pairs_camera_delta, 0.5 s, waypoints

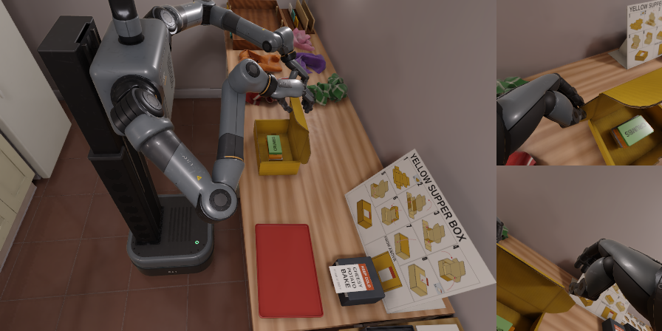R 155 -189 916, 34 51 79, 93 -31 -21, 32, tips 17 23 123, 26 71 125, 6 71 124, -15 72 121. L 190 -294 1188, -23 91 35, -97 -17 -19, 0, tips 16 -38 123, 24 -52 124, 6 -53 123, -13 -52 121. Base. Camera 1743, 6 -62 -78

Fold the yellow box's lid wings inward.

R: position x=+30 y=+52 z=+23 rotation rx=+9.7 ry=-16.3 rz=+8.5 grip=-1 thumb thumb_x=+0 thumb_y=+0 thumb_z=+0 index index_x=+0 index_y=+0 index_z=+0 middle middle_x=+0 middle_y=+0 middle_z=+0 ring ring_x=+0 ring_y=+0 ring_z=+0 | L: position x=+0 y=+0 z=+0 rotation rx=+0.1 ry=-0.1 rz=+0.1 thumb thumb_x=+4 thumb_y=-27 thumb_z=-13 index index_x=-1 index_y=+15 index_z=-7 middle middle_x=+0 middle_y=+7 middle_z=-4 ring ring_x=+0 ring_y=+5 ring_z=-2 | base forward=+0 left=+0 turn_left=+0.0
